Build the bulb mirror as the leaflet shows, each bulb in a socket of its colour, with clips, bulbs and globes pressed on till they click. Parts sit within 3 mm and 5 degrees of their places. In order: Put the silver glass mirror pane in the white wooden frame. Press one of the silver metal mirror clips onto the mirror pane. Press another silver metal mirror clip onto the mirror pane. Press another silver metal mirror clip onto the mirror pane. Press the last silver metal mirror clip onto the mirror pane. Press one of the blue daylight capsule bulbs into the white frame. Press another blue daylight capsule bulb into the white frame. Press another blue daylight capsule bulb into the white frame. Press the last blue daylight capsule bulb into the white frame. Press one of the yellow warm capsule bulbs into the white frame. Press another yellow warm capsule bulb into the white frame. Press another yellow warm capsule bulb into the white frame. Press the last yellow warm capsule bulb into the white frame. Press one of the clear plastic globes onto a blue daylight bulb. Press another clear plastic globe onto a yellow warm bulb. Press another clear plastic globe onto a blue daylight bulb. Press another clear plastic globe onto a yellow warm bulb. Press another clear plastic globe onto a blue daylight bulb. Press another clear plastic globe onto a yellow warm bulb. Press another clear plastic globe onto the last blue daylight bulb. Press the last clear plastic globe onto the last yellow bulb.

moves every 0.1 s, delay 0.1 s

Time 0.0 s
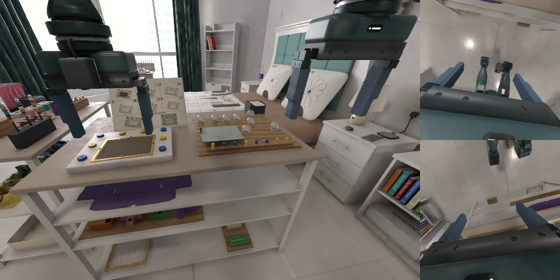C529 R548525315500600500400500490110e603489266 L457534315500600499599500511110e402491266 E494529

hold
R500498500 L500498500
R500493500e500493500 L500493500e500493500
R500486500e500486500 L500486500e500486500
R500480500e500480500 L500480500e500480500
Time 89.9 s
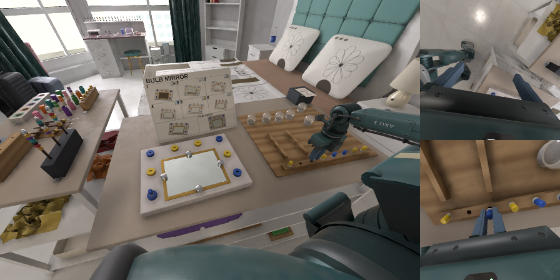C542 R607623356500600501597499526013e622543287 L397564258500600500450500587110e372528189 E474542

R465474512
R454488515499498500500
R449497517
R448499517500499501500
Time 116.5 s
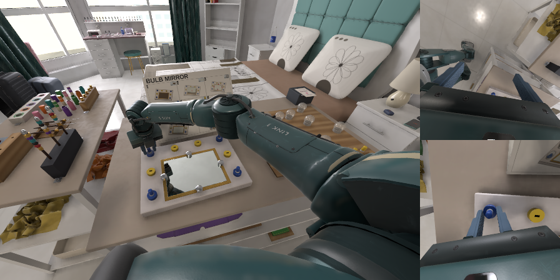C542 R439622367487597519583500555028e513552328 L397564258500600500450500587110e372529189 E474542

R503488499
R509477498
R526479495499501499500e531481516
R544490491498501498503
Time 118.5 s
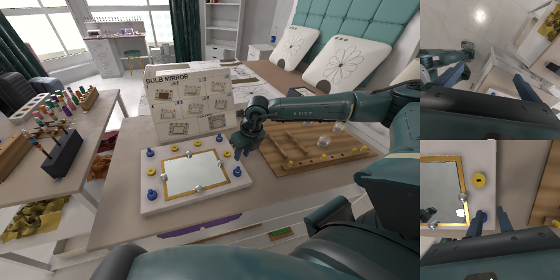C542 R534615351496600507587500549031e600541318 L397565257500600500450500587110e372529189 E474542

R556500500498502498500
R557500501498501498500
R557501501498501498500
R555501500498502498500
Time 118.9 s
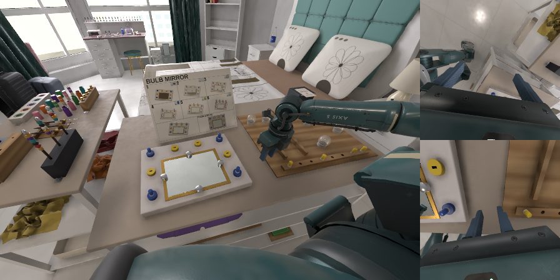C542 R558615351498600504588500547031e613541304 L397565258500600500450500587110e372529189 E474542

R552501500498502498500
R545502500498501498500
R533504500
R520505500
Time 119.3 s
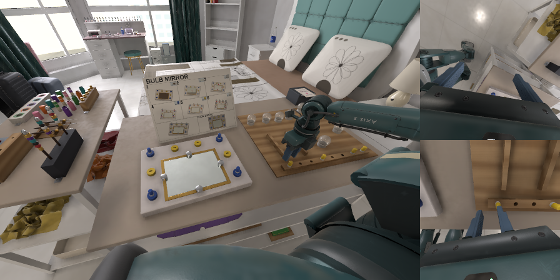C542 R579616350500600501589500545031e620542292 L397565258500600500450500587110e372529189 E474542

R509504501
hold
hold
hold
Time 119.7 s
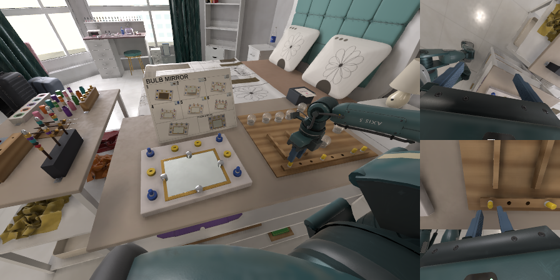C542 R582617350500600500589500545031e621542289 L397565258500600500450500586110e372529189 E474542

hold
R500512500
R500524501
R501528502499501500500
R501524501
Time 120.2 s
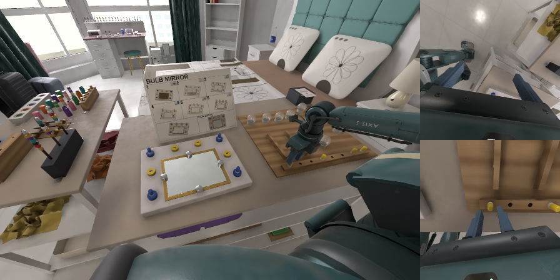C542 R582622351501600500589499545031e620542291 L397565258500600500450500587110e372529189 E474542

R500515501
hold
hold
R500499500500500500469
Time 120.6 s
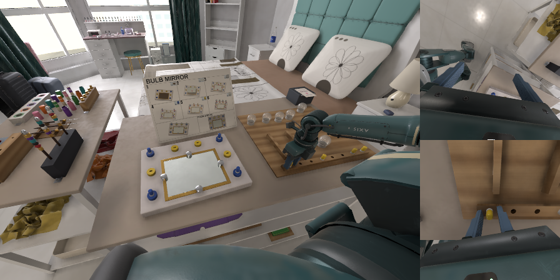C542 R583629351501600500590500544031e619542294 L397565258500600500450500587110e372529189 E474542

hold
hold
hold
hold
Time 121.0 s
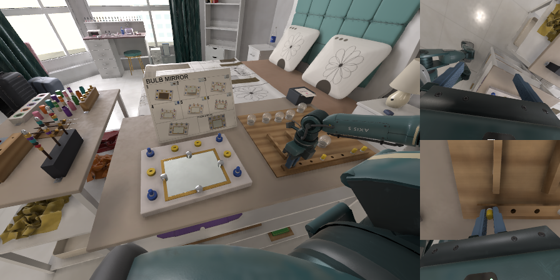C542 R583628351501600500590500544014e619542294 L397565258500600500450500587110e372529189 E474542

hold
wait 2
R500486499
R498471500e504501489
R487462504e501501497
